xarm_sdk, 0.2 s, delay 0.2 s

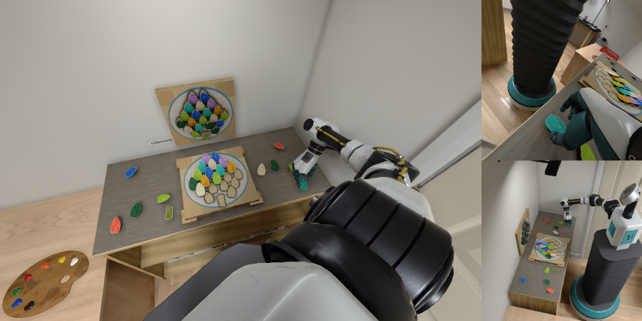R 207 -542 43, -20 -1 -98, 10 99 -3, 27, tips 15 18 124, 15 75 125, 7 44 74, -10 40 66, -22 39 59. Base. Head -40 52. Camera 47 -55 746, 47 -39 -79, -64 -77 0
arm.set_servo_cartesian([207.3, -541.6, 43.3, -178.5, -11.2, 173.9])
arm.set_gripper_position(235)
arm.move_thumb(14.9, 17.8, 124.4)
arm.move_index(15.1, 75.0, 125.2)
arm.move_middle(6.7, 43.7, 74.3)
arm.move_ring(-9.6, 39.9, 66.1)
arm.move_little(-21.7, 39.1, 59.3)
base.move(0.0, 0.0, 0.0)
head.move(-40.1, 51.9)

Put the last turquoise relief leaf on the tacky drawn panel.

arm.set_servo_cartesian([207.5, -541.0, 14.7, -178.6, -11.2, 174.4])
arm.set_gripper_position(261)
arm.move_thumb(14.9, 15.8, 124.4)
arm.move_index(15.1, 77.0, 125.2)
arm.move_middle(6.7, 43.7, 73.6)
arm.move_ring(-9.7, 40.0, 65.6)
arm.move_little(-21.5, 39.1, 59.3)
base.move(0.0, -0.1, 0.0)
head.move(-40.0, 51.9)
